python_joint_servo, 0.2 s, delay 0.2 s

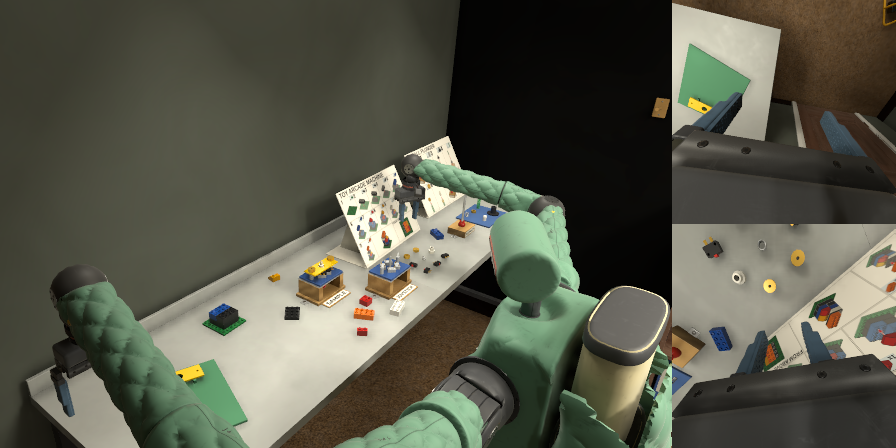R joints 105 71 -96 85 94 -98 40, 768 -654 141, 0 0 -100, 44 90 0, 48. L joints 11 113 1 99 115 -98 9, 563 695 318, 0 0 -100, 0 100 0, 110. Torso joints 495. Base. Camera -234 1013 1009, 57 -70 -43, -77 -64 2
right.servo_j([1.830, 1.240, -1.669, 1.490, 1.646, -1.716, 0.703])
right.gripper.move(0.048)
left.servo_j([0.200, 1.977, 0.014, 1.735, 2.005, -1.711, 0.159])
left.gripper.move(0.110)
torso.move(0.495)
base.move(0.000, 0.000, 0.000)

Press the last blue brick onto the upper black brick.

right.servo_j([1.792, 1.304, -1.691, 1.390, 1.614, -1.670, 0.603])
left.servo_j([0.199, 1.977, 0.014, 1.736, 2.004, -1.710, 0.159])
